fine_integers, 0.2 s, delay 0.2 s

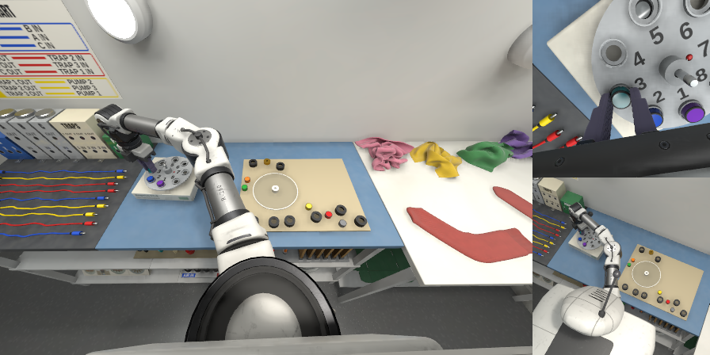R 751 446 79, 0 -1 -100, -39 -92 0, 23. Base. Head -2 50. Camera 247 -3 601, 64 -2 -76, -3 -100 0
75072,44603,7919,30730,-6273,39,2342,0,0,0,-331,8705

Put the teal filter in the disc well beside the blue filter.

75164,44596,7959,30724,-6276,36,3842,-1,-1,0,-319,8693
